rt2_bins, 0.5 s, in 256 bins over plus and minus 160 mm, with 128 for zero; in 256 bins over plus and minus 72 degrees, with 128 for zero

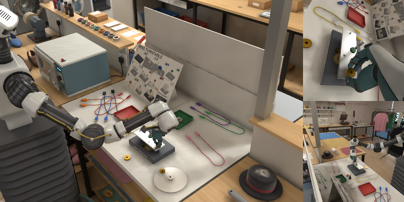R 502 -416 950, 0 1 -100, 23 97 1, 20, tips 17 27 124, 24 61 125, 5 62 125, -10 42 56, -22 41 51. Camera -87 -1423 1955, 41 73 -55, 86 -51 -5

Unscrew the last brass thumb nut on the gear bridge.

0 128 128 128 127 128 66 179 128 125 128 128 134 128 128 133 128 128 127 130 129 128 129
